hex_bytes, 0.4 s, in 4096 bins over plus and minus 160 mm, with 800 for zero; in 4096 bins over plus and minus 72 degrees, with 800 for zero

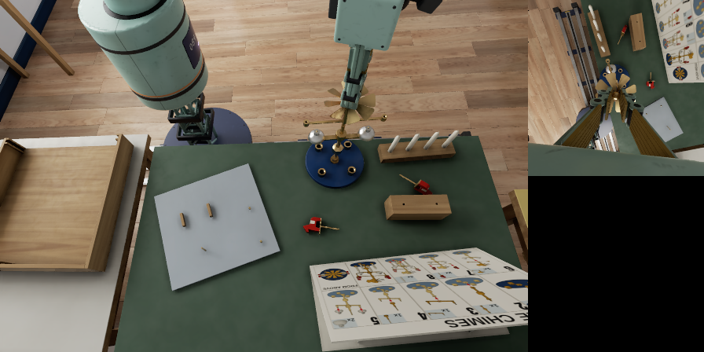R 132 493 401, 1 100 -3, -37 -2 -93, 18. Camera 1602, -9 91 41, 100 10 0

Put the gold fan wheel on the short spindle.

7FC7F2812800800800F28
